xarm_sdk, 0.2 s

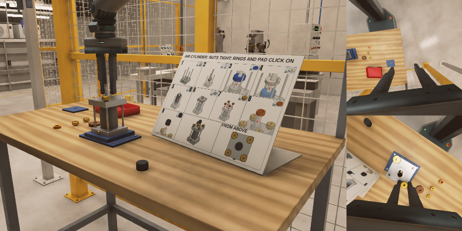R 515 -197 988, 0 0 -100, -36 93 0, 24. L 560 383 1296, 0 -1 -100, -1 100 -1, 70. Base. Camera -100 -953 1140, 76 60 -24, 62 -79 -1
right.set_servo_cartesian([515.4, -196.8, 988.2, -179.9, -0.2, -158.8])
right.set_gripper_position(157)
left.set_servo_cartesian([560.1, 382.8, 1296.3, -179.7, -0.3, -179.6])
left.set_gripper_position(466)
base.move(0.0, 0.0, 0.0)

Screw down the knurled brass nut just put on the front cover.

right.set_servo_cartesian([515.7, -196.8, 987.5, -179.9, -0.3, -196.0])
right.set_gripper_position(0)
left.set_servo_cartesian([560.3, 382.9, 1295.9, -179.7, -0.3, -179.6])
base.move(0.2, 0.1, 0.0)
